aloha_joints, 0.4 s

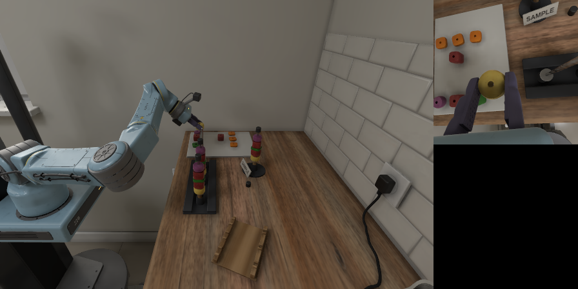R joints 26 79 109 114 100 -119 119, 602 183 152, 74 5 -67, 7 -100 0, 31. Torso joints 499. Camera 668 -561 503, 0 87 -50, 100 0 1
[0.454, 1.384, 1.905, 1.986, 1.747, -2.078, 2.078, 0.44, 0.499]

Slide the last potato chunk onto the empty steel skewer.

[0.628, 1.311, 2.002, 2.043, 1.878, -2.091, 2.063, 0.37, 0.499]
